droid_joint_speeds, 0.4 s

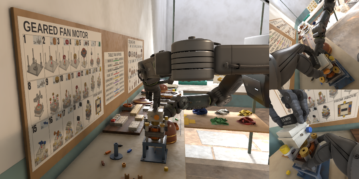R joints 15 42 -40 112 -132 30 -120, 476 -61 112, 0 83 -55, 100 0 1, 78, tips 16 -6 105, 21 88 105, 7 82 105, -9 36 47, -19 35 43. L joints 91 28 -98 97 109 -47 -30, 475 -33 217, 0 -4 -100, 1 100 -4, 58, tips 13 -4 105, 20 -76 105, 5 -74 105, -8 -34 55, -18 -32 50. Torso joints 766. Camera 385 840 453, 20 -96 -18, -98 -20 0

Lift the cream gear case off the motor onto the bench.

[0.00, 0.00, 0.00, 0.00, 0.00, 0.00, 0.00, 0.22, 0.000, 0.000, 0.000, 0.000, 0.000, 0.000, 0.000, 0.000, 0.000, 0.000, 0.000, 0.000, 0.000, 0.000, 0.000, -0.03, 0.00, 0.00, -0.01, -0.02, 0.01, -0.01, 0.37, 0.000, -0.014, 0.000, 0.000, 0.009, 0.000, 0.001, 0.005, 0.000, 0.000, 0.003, 0.000, 0.000, 0.000, 0.000, 0.000]
